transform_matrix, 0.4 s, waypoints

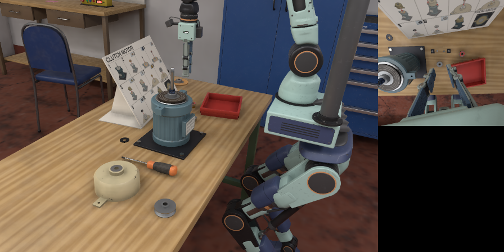R 452 18 213, 0 -1 -100, 23 -97 1, 36. Base. Camera -41 1136 606, 35 -82 -46, -91 -41 4
matrix: 0.973 0.230 -0.001 0.452 0.230 -0.973 -0.007 0.018 -0.002 0.007 -1.000 0.213; gripper: 0.036
base: 0.000 0.000 0.000

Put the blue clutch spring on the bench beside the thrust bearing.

matrix: 0.997 0.076 -0.003 0.432 0.076 -0.997 0.002 0.144 -0.003 -0.002 -1.000 0.300
